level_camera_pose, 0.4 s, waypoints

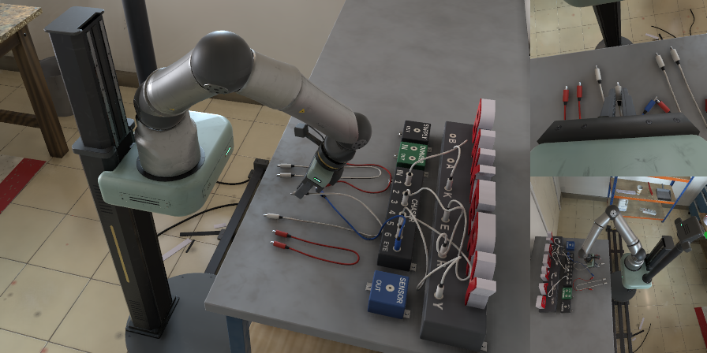R 53 881 981, -46 87 17, 34 0 94, 10. Base. Camera 1764, -2 65 76, 100 4 0
R513720495454587517534500594010 B500500500

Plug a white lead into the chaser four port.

R523717493479597511543499590000
